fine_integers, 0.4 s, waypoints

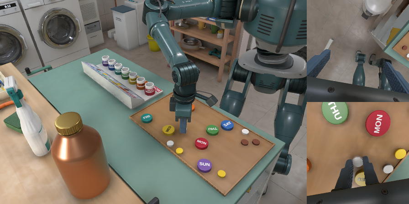R 500 -225 33, -1 0 -100, 95 31 0, 21. L 446 242 234, 0 0 -100, 0 -100 0, 110. Base. Camera 1046 -31 596, -69 -38 -62, -45 89 -5
50043,-22473,3258,-18462,-25358,37,2117,44623,24246,23445,31412,24,-20,11000,0,0,0

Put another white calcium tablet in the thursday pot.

46210,-29266,8666,-18493,-25400,60,2035,44593,24245,23466,31412,25,-12,11000,-16,-1,-1
